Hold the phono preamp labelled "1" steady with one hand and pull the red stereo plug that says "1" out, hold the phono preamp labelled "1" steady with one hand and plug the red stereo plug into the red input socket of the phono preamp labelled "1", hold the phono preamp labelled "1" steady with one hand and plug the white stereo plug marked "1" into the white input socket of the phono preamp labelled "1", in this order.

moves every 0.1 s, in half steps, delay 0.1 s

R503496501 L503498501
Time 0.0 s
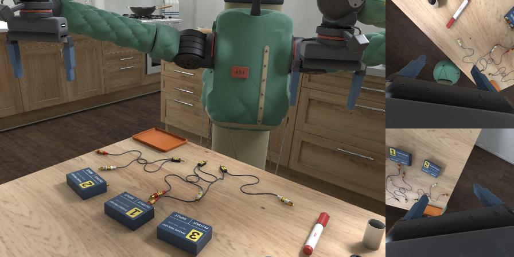C522 R418551438500600500400500510110e375518555 L569556422500600500400500510110e686518469

R506500500 L496500501
R511506494502502499500 L486504502498504501500
R521514487502506499500 L468514500496506501500
R533524477504510499500 L451522499494510502493
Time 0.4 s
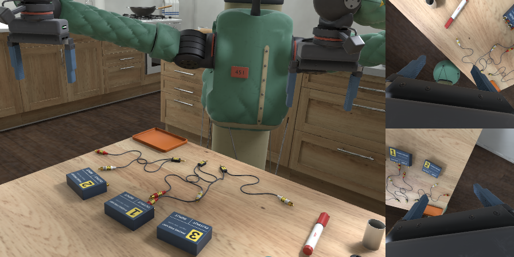C522 R420552436500600501401500512110e376518553 L566558422500600499401500512110e683518468

R543534470506514498500 L436532497495512504500
R550540465506516498500 L425536495493514504494e437516466
R554544464506516498500 L419540496492516502500e430514466
R555544462507516496500 L415540498492516502493e426518465
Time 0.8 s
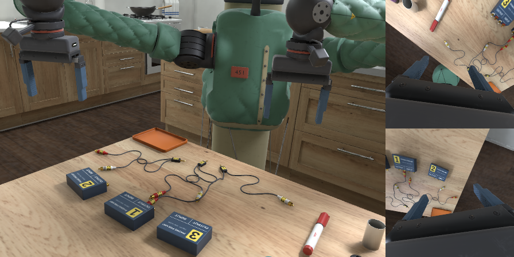C522 R430562429502600506403501523110e380517543 L550566421498600495403499523097e671520461

R553544462507516496500 L415540498493516504500e428528466
R556544463506516498500 L417538497491516505493e427526469
R557546461506516498500 L415538496491516505500e423528470
R555544462505516496500 L417538497493516504494e422528472
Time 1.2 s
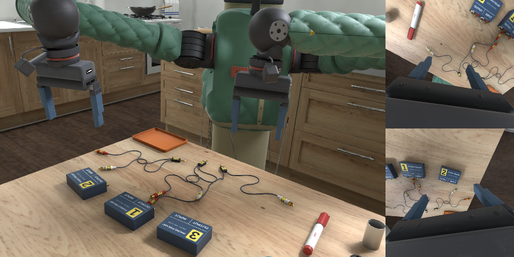C522 R441572420505599511406501534110e386516531 L531575419495599490406498534083e657524455

R555544462507516496500 L415542498493518504500e421530475
R553544462507516496500e543508430 L417538495491516505493e421528477
R555544462506516498500 L415538498490516503500e420530479
R555544462506516498500 L415538498491516505493e419532482
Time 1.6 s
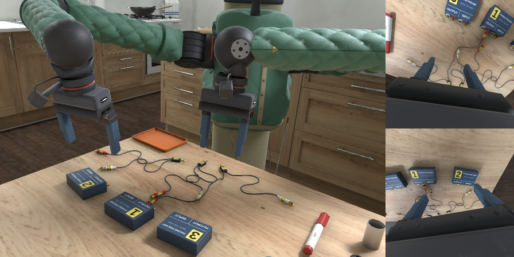C522 R452583411509598515411501546110e394517518 L512584418491599485411499545070e642528451

R553544462505516496500 L417538497491516505500e422534485
R555544462505516496500 L415540496493516504494e416534487
R552540465506514498500 L419536496493514504500e421534489
R545536469506512498500 L432530498492514502493
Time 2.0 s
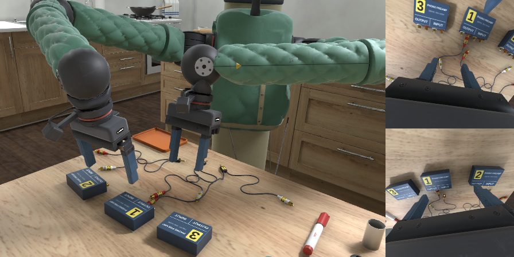C522 R463593403513597519417500556110e402520507 L494593416487597482417499555057e626533448

R534526476503510497500 L449522499494510502500
R525514486501508497500 L466514500495506504500
R515506493 L482506502497504503500
hold
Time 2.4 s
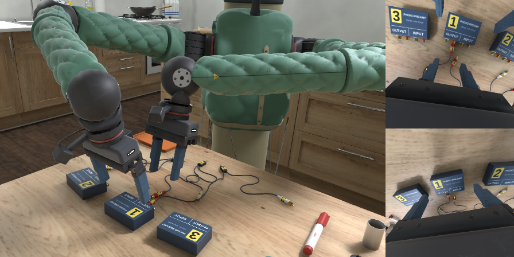C522 R469597399516597520420500560110e406522502 L486598416484597479420500560050e619536448

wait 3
L503496501
R503494503 L503494503
hold
hold
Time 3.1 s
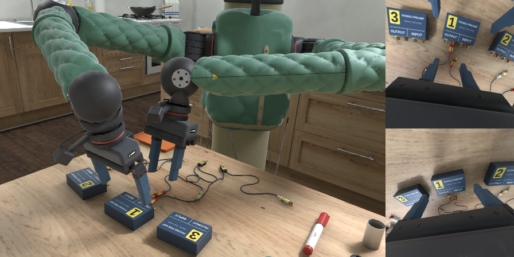C522 R469597399516597520420500560110e406522502 L486597416484597479420500560050e619536448

L503496501
hold
L500498500
R500504500 L496506495
R497514499 L493518490500500500471
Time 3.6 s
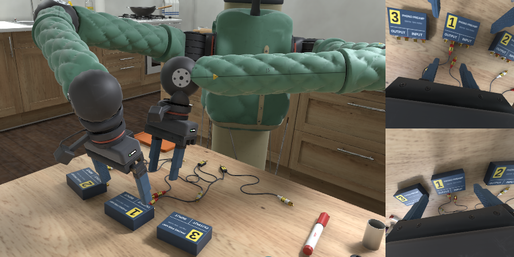C522 R469597399516597520420500560110e406523502 L485597416484597479420500560050e619537448

R496526495503502501500 L488532481500502500500
R496534495 L484540476500502500478e468536498
R499534496500502500500 L485536480e470530499
R500530500 L489530485e470526499
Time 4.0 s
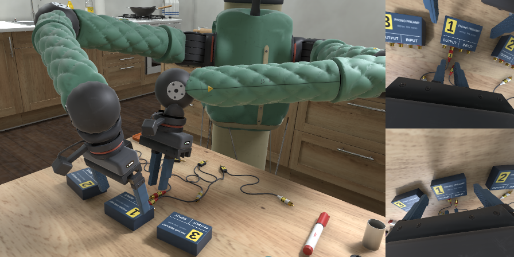C522 R468604398516596521421499561110e407526500 L482605411484597480421500561020e614541447

R501526504 L493524492e477526499
R504524505 L499518498500502500500
R506520505 L502514499
R504514505 L502510499
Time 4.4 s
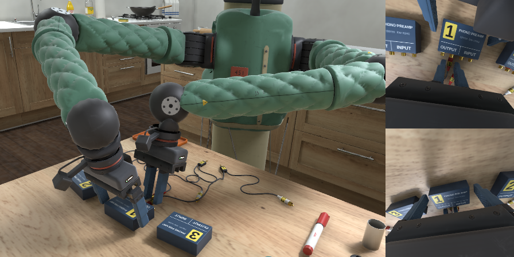C522 R468611398516597521421500561110e406529499 L481611409484597480421500562020e613544447

R503506503
hold
R503496501500500500470 L501496502498500501480
hold
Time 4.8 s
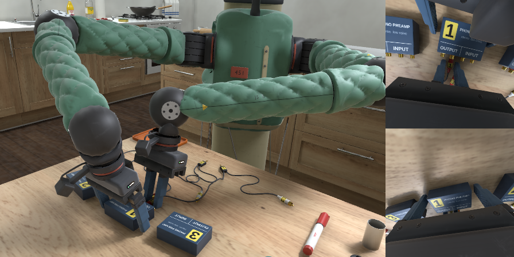C522 R468612398516597521421500561110e406529499 L481612409484597480421500562020e613544447

L503496501
hold
R501496502
hold
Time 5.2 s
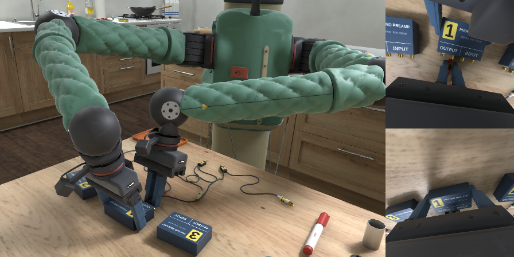C522 R468612398516596521421500561090e406530499 L481612409484597480421500562010e613544447

hold
R501494502 L506494505
L507492508
R501490502 L511490513
R498488501 L514488517
L519482519
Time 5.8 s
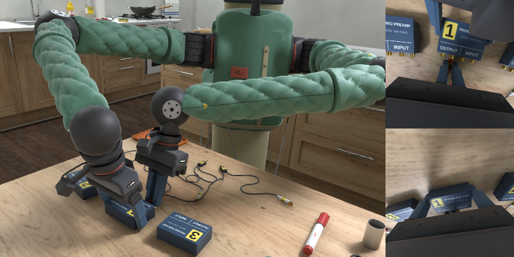C522 R469612399517596522421500561090e406529499 L481611410484596479421500562010e614544447

R495492497 L521472519
L517446507504498499500
L511426501505500496500e495474504
L503416503505500496500e485466505
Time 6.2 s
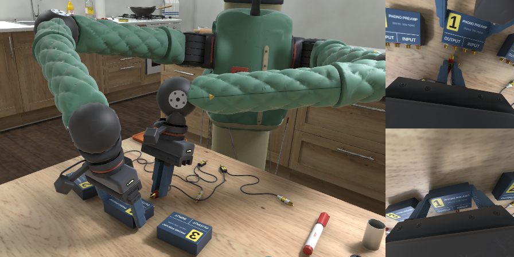C522 R468611398516597521421500561090e406529500 L485603412485597481421500561010e617539447

L490418514505500496500e470470505
L467452529505500494500e449486506
L452492540505500494500
L455534537505500496500
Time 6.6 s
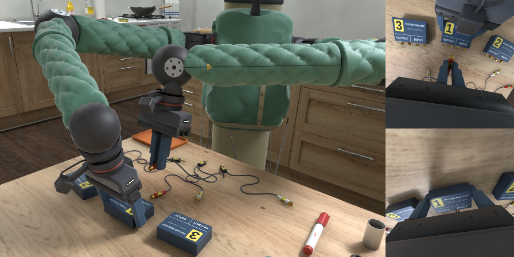C522 R468611398516597521421500561090e406529500 L480591416488598484421500562010e609533449

L471564522504500499500
L487576511e470550497
Re514502485 L494570506
L499546504
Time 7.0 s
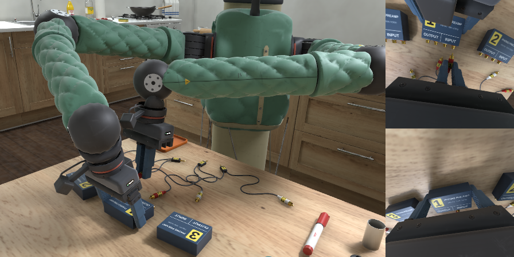C522 R468611398516596521421500561090e406528499 L474605420490599487421500561010e605540448

R503492503 L501524502
hold
hold
L503496501
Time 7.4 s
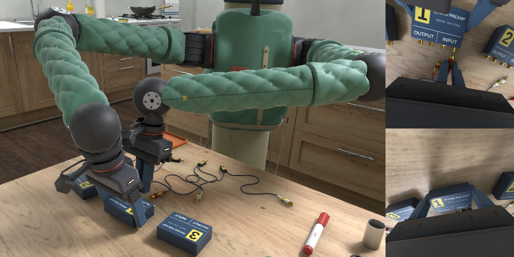C522 R468611398516597521421500561090e406528500 L474610420489599487421500562010e604542448

hold
hold
hold
L499498498496498501500
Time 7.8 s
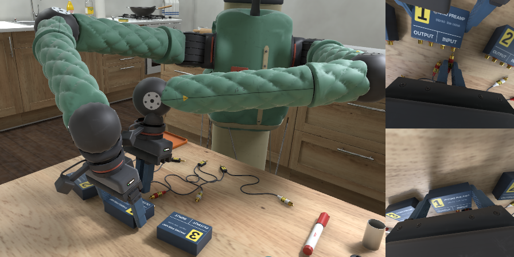C522 R468611398516597521421500561090e407528499 L474610420489599487421500562010e604542448

L496498493493498504500
L493498490490500507500
L492498488492500507500
L489498487494500506500
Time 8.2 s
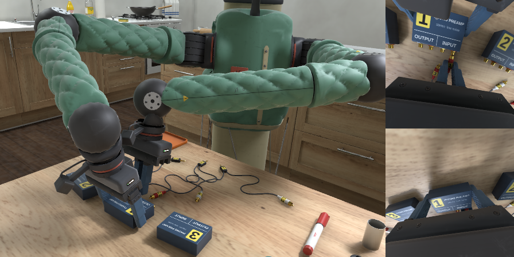C522 R468611398516597521421500561090e407528499 L472610418486597481421500561010e605543448

L489498485
L488498483497500503500
R506496506 L491498484495500504500
hold
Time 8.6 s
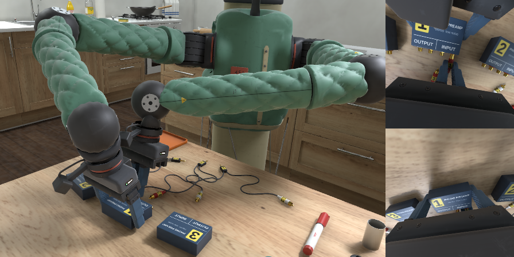C522 R467611397515597520420500560090e407528499 L470611415484597480421500561010e603544448

L501496497
L508494504
L509494510500500500500
L510494512503500497500
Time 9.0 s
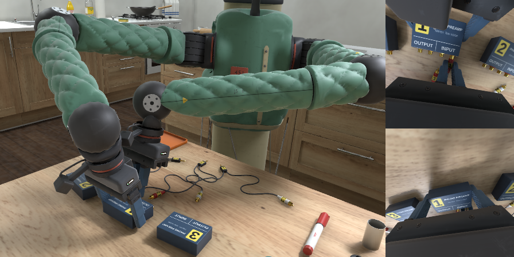C522 R468611398516597521421500561090e407528499 L471611416484596479421500561010e604544448

L507494510
hold
hold
L503494501
L502496499500500500510
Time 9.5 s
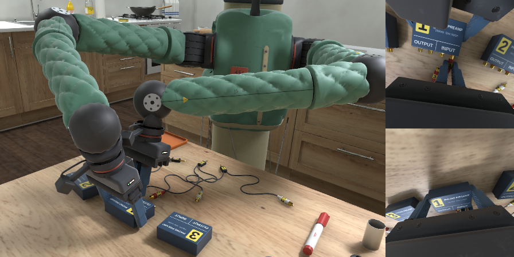C522 R468611399516596522421500562090e407528499 L471611417485597480421500561010e604544448

L502496499500500500507
hold
hold
L503494501
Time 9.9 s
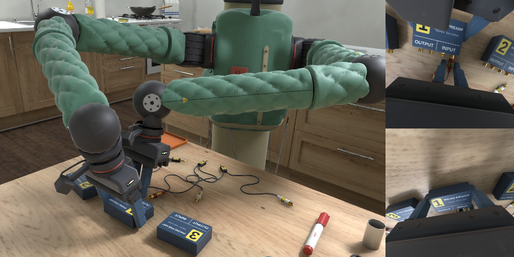C522 R468611398516597521421500561090e407528499 L471611416485597480421500561017e604544448

L503488503
L504478505
L508462506500498500500e494488502
L514448506500494500522e501480502
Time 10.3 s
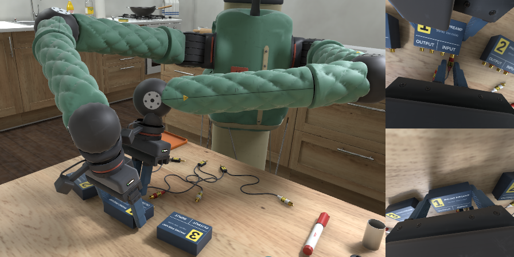C522 R468611398516597521421500561090e407528499 L472609417485597480421500561017e605543448

L532448507500488500500e517478501
L551456507500480500500
L573470506500470500500
L583480505500464500500
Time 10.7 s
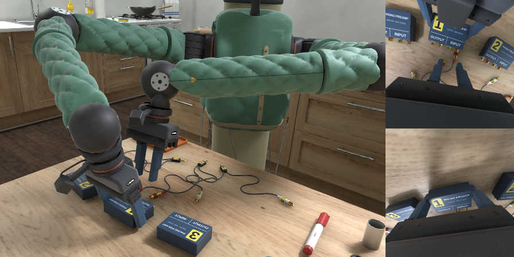C522 R468611398516597521421500561090e407528499 L480598418487597478414500551039e614535448

L589488503500462500500e561492500
L587490504500462500500e557494501
L585490504500462500500e553496502
L585492504500460500500e556498503
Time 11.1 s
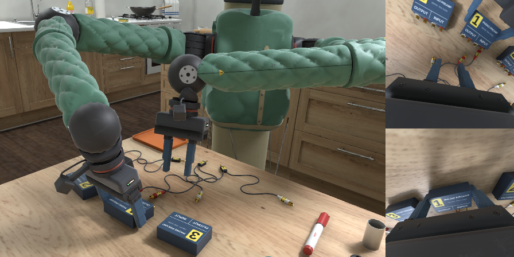C522 R468611398516597521421500561090e406528500 L496597418493597475404500529039e625532448

L587494504500460500500e552496504
L588498506502462499500
L590498505502462499500
L587500504500462500500
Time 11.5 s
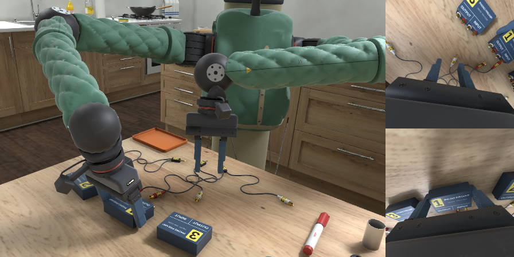C522 R468611398516597521421500561090e407528499 L516596419501597474400500497039e643529451

L587502504499462498500e551504509
L586504506499462498500e552502511
L586504506500462500500e554506512
L586508506500462500500e554512512
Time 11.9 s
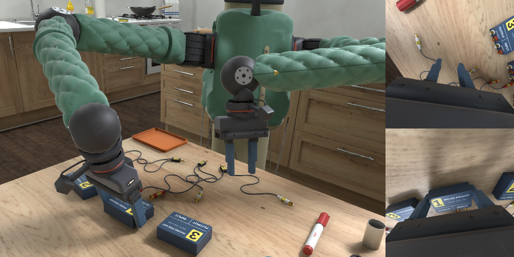C522 R468611398516596521421500561090e406528500 L535597420508596475405500468039e656528454

L583508505502464499500e548512512
L575508505502466499500e546510513
L558504505500474500500e532512509
L540502502500482500500
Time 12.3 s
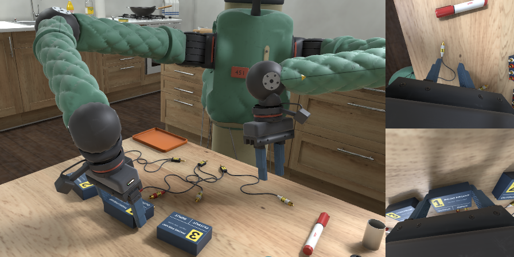C522 R468611398516597521421500561090e406528500 L552599421514597479417500445039e668529458

L520500502
hold
hold
hold
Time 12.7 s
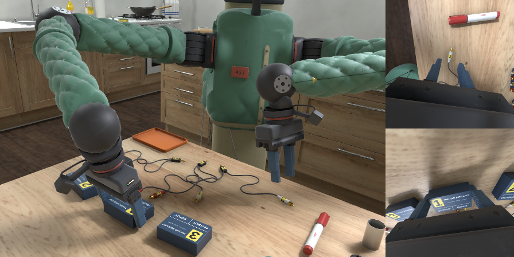C522 R468611398516597521421500561090e406528499 L555600421515597479420500440039e669529458

L506510498
L509524495500500500486
L510538493500502500500
L508544491
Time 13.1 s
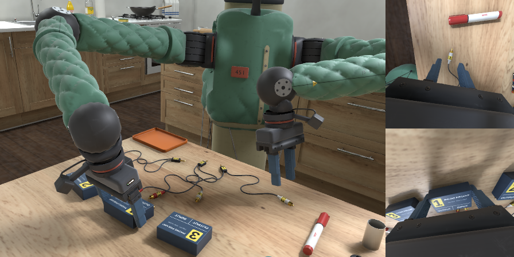C522 R468611398516597521421500561090e406528499 L556604420515597480420500441039e670532458

L506540494
L503528497e492518494
L502516499498500501500
L503512501
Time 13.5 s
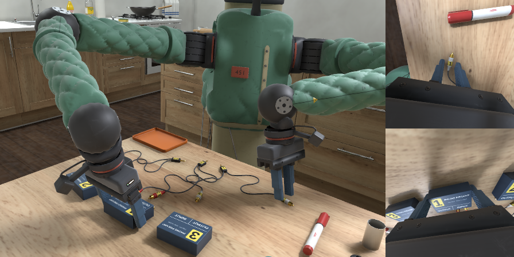C522 R468611398516597521421500561090e406528500 L557612419515597479419500441025e670536457

L503506501
hold
hold
L503500501500500500474
hold
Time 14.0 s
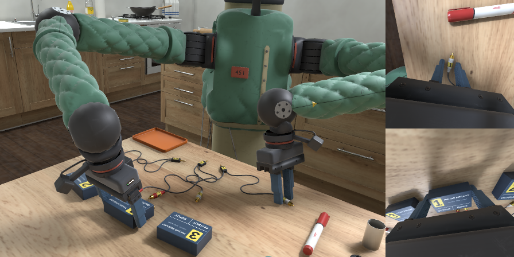C522 R468611398516597521421500561090e406528500 L557613419515597479419500441025e670536457

hold
hold
hold
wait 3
L500492500
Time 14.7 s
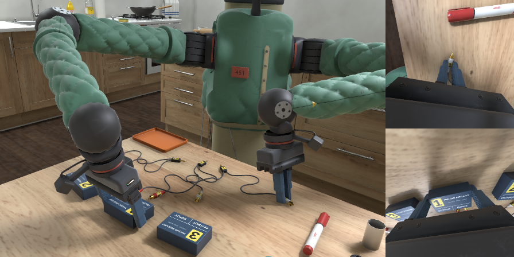C522 R468611398516597521421500561090e406528499 L557613419515597479419500441010e670536457

L496482501500502500500
L482468502500510500500
L463456501500516500500
L442448502500524500500
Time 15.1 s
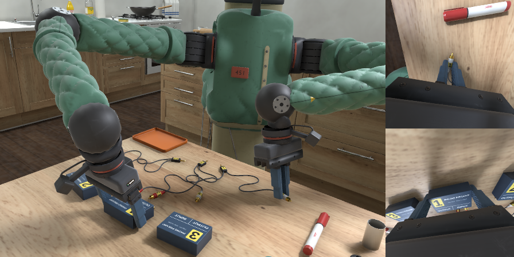C522 R468611398516597521421500561090e406528500 L552608418514597478415500447010e667534456

L427448502503532501500e440484483
L423458503503536501500e440490483
L425464503503536501500e440498483
L428472504503536501500e443502485
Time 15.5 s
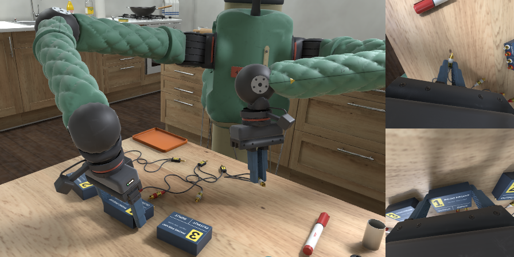C522 R468611398516596521421500561090e406528499 L536599418508597477405501469010e655530453

L428476504503536501500e441504485
L430482503501536502500e443508487
L430484503501538502500e441512487
L430490503503538501500e441518487
